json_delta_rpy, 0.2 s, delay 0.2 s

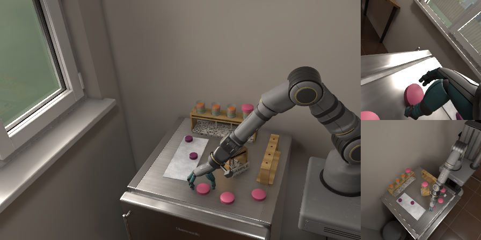R 517 114 21, -1 0 -100, 96 27 -1, 61, tips 12 2 105, 18 76 105, 3 76 106. Base. Camera 176 933 906, 37 -75 -55, -92 -39 -8

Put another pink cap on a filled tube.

{"arm": {"position": {"x": 0.0, "y": -0.8, "z": -0.4}}}
